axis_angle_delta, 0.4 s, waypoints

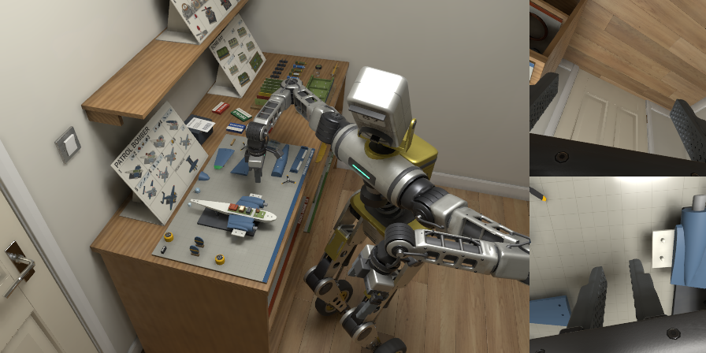R 257 -370 115, 0 0 -100, 65 76 1, 24. L 359 282 272, 29 -17 -94, 50 86 0, 110. Base. Camera 854 702 1228, -37 -64 -67, -85 53 -3

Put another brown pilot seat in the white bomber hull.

right position: -4.5 -7.1 -0.4; rotation: -0.01 0.01 -1.00 47.7
left position: 0.0 0.0 0.0
base: 0.0 0.0 0.0
